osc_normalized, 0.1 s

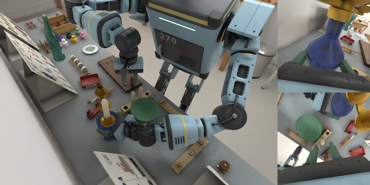R 404 -54 219, -1 1 -100, 66 -75 -1, 36. L 561 -60 90, 13 -93 -35, -99 -14 1, 89. Base. Camera 831 309 776, -54 -40 -74, -61 79 2

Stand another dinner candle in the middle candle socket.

[-0.069, -0.024, -0.107, 0.003, 0.004, -0.011, 0.34, 0.000, 0.000, 0.000, 0.000, 0.000, 0.000, -0.43, 0.000, 0.000, 0.000]
